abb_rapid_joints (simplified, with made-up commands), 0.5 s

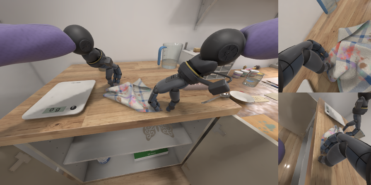R joints 79 45 -98 109 71 -41 4, 447 -125 16, -3 -3 -100, 45 89 -4, 20, tips 17 22 105, 26 58 106, 7 58 106. L joints 70 15 -74 67 49 -55 26, 624 44 26, 0 1 -100, -88 48 1, 19, tips 17 -23 106, 26 -58 106, 7 -58 106. Torso joints 365. Head -9 36. Camera 239 -14 235, 80 -12 -58, -15 -99 0
T_ROB_R: MoveAbsJ [79.3,45.4,-98.1,108.7,71.1,-41.1,4.0], v10, fine, tool0;
T_ROB_R: g_MoveTo 20.3;
T_ROB_R: Set_thumb [16.8,22.4,105.4];
T_ROB_R: Set_index [26.3,58.3,106.4];
T_ROB_R: Set_middle [7.2,58.3,106.4];
T_ROB_L: MoveAbsJ [70.2,14.6,-74.4,67.4,48.8,-54.9,26.4], v10, fine, tool0;
T_ROB_L: g_MoveTo 18.8;
T_ROB_L: Set_thumb [17.0,-23.2,105.6];
T_ROB_L: Set_index [26.3,-57.6,106.3];
T_ROB_L: Set_middle [7.2,-57.6,106.3];
Set_torso [364.8];
Set_head [-8.7,35.5];

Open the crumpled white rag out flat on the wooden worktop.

T_ROB_R: MoveAbsJ [79.2,45.2,-98.2,108.2,71.2,-41.2,4.0], v10, fine, tool0;
T_ROB_R: g_MoveTo 20.4;
T_ROB_R: Set_thumb [16.3,22.0,105.5];
T_ROB_R: Set_index [26.3,58.5,106.7];
T_ROB_R: Set_middle [7.2,58.6,106.8];
T_ROB_L: MoveAbsJ [69.7,14.6,-74.5,67.0,48.4,-54.3,26.3], v20, fine, tool0;
T_ROB_L: g_MoveTo 19.9;
T_ROB_L: Set_thumb [17.0,-22.7,105.7];
T_ROB_L: Set_index [26.3,-57.7,105.9];
T_ROB_L: Set_middle [7.2,-57.7,105.9];
Set_head [-8.6,35.4];
